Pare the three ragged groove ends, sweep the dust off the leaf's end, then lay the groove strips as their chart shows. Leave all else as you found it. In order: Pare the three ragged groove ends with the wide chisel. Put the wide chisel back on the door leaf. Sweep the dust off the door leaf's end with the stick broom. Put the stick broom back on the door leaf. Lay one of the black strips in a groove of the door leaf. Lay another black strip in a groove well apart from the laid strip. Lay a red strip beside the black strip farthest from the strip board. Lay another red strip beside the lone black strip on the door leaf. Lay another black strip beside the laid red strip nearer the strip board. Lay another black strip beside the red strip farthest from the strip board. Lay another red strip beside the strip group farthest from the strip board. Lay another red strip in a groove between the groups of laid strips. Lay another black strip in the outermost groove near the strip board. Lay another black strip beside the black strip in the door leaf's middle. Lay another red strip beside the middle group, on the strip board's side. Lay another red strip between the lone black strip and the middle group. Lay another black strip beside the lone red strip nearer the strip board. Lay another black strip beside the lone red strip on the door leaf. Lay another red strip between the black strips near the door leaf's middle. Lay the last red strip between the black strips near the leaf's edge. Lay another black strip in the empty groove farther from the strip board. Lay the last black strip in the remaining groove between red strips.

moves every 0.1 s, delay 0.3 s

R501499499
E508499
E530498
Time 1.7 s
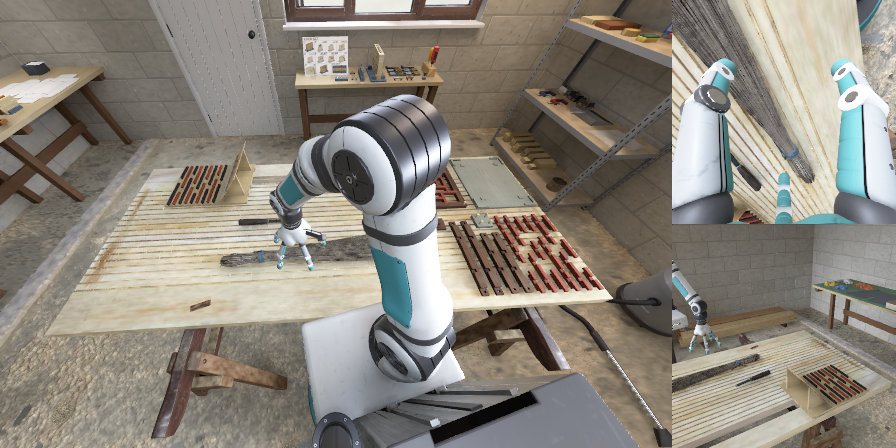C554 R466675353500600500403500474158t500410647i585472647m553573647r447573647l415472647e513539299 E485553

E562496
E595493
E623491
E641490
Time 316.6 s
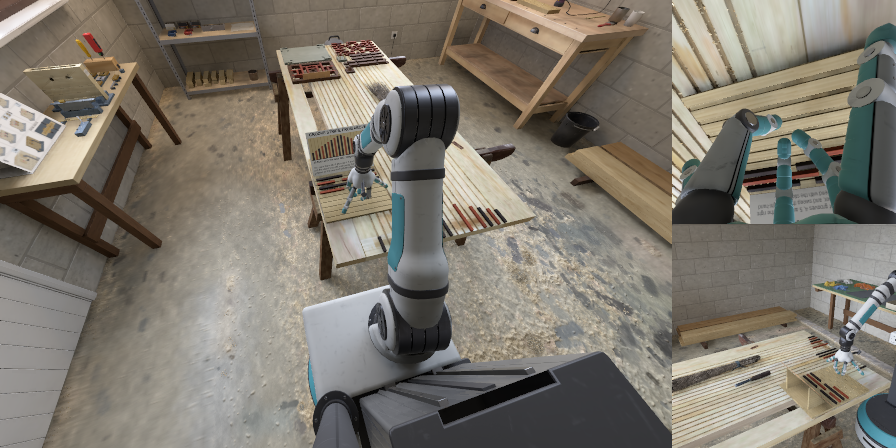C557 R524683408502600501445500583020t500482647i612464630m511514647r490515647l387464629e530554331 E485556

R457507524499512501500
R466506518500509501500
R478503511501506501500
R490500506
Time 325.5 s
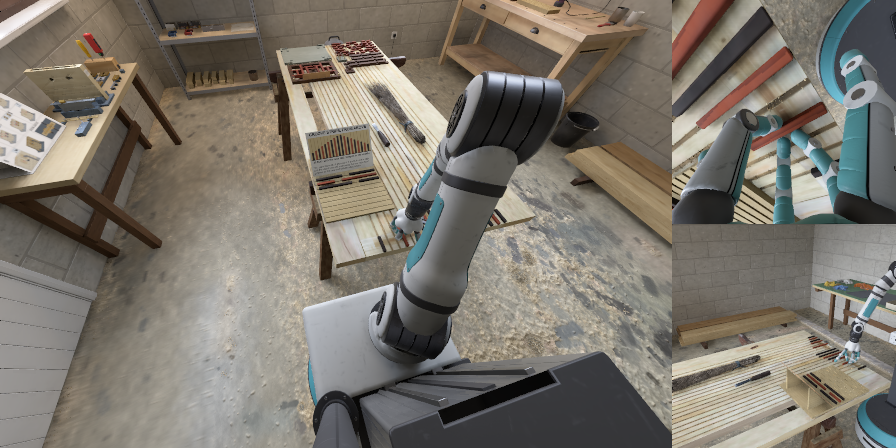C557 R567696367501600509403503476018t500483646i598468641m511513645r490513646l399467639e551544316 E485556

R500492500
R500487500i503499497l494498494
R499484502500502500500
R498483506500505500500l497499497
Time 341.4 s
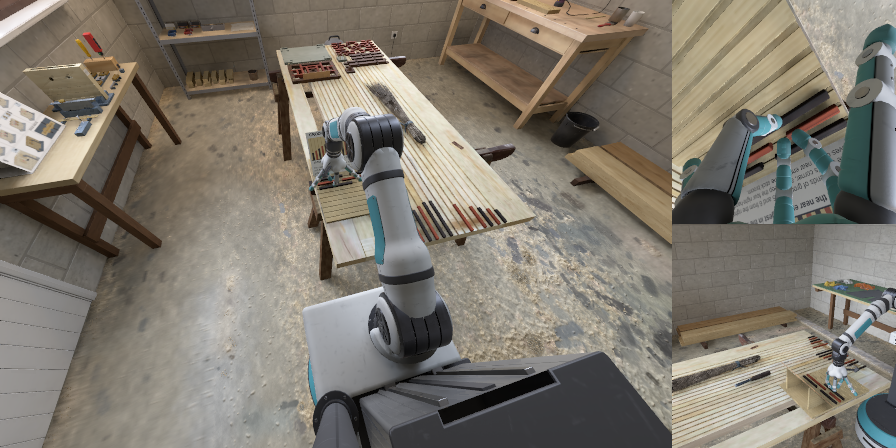C557 R498687432500600500476500597020t500482647i611464631m511514647r490514647l388464630e519574345 E485556

R502510499
R501506499
R501503499
Rm500502501
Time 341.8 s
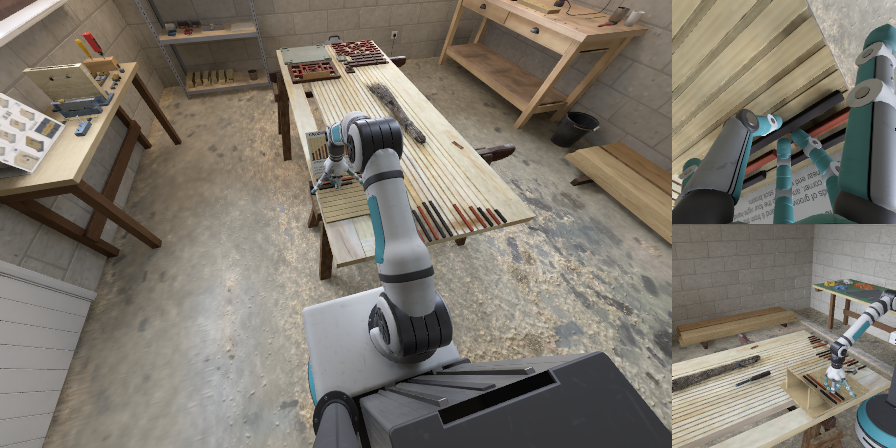C557 R500692432500600500476500597019t500482647i611464631m511514647r490514647l388464630e520576347 E485556

Rt500502500i502499498r501499500
Rt500505500m500502501r503496500
Rt500505500
Rm499501501
R500502499t500503498i500501500m497498499r502497498l501500501
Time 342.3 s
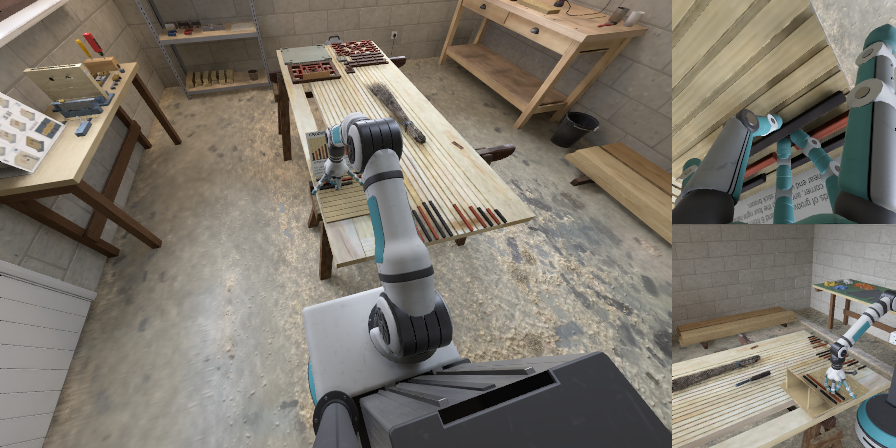C557 R500693432500600500476500597018t500483647i611464631m510512646r490514647l388464630e520577347 E485556

Rt500507495i497501503m495495496r504495495l506502505
Rt500509494i494502505m494494496r505493495
Ri493502506m496494496l506502505
Ri493502505r503493497l506502505
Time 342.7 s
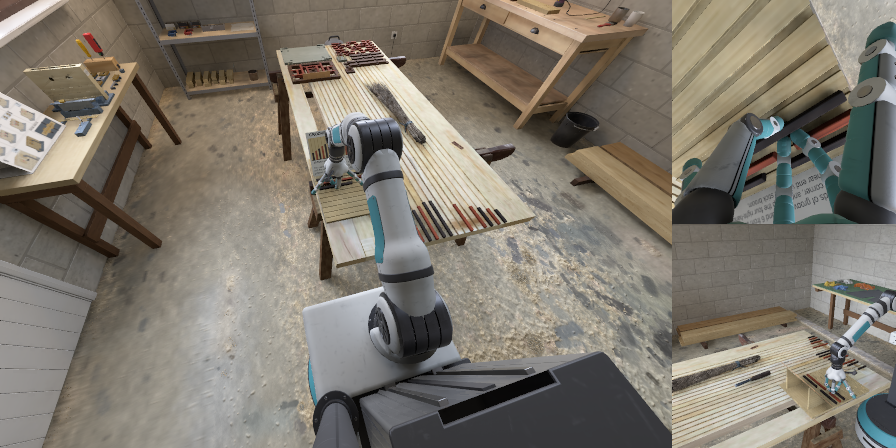C557 R500693433500600500476500597014t500486647i612464630m510512647r491512647l388463630e520577347 E485556

Ri494502505l506502505
Ri495502504m497494497l506502504
R501500499i495502503l506502504
R501499499i498501501r502493497l506502504
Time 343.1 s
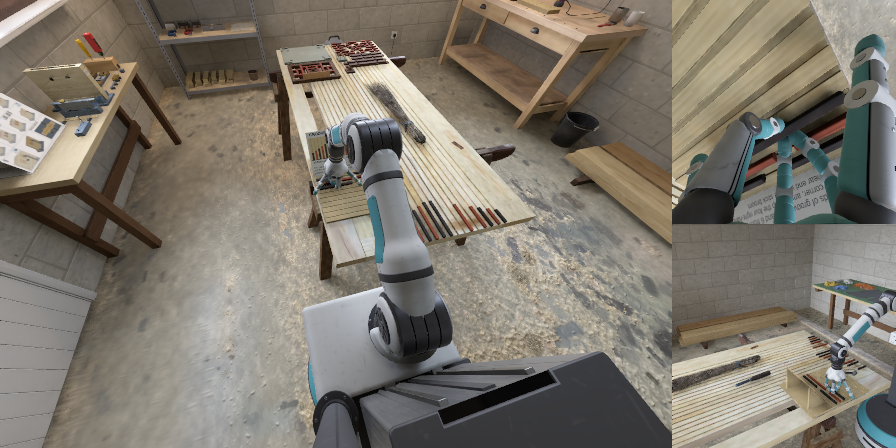C557 R500693432500600500476500597011t500487646i604466637m508511645r493512646l395466636e519577347 E485556

R501496499i499500500l507502504
R501491499i497501502r502493496l505502503
R503486498500499500500i495501503m498493496
R510483496500497500500l503501501
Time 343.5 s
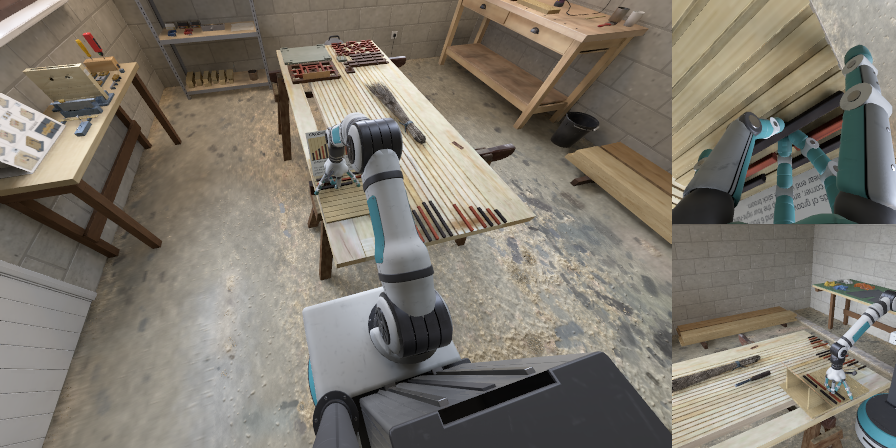C557 R500693432500600500476500597011t500487646i598469641m508511645r493511646l402468641e520577347 E485556

R520482493500495500500
R533485489500493500500
R544489485500490499500r501493497l502501501
R549493483500487499500
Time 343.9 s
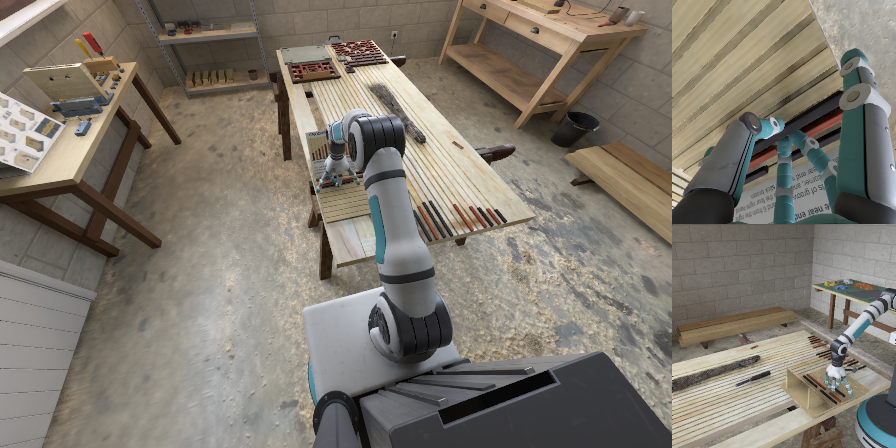C557 R502688432500600500474500596011t500487646i594469643m508511645r493511646l408470644e521573345 E485556

R550495482501486499500
R550497483501485499500
R549499483500483499500
R549501483500482499500
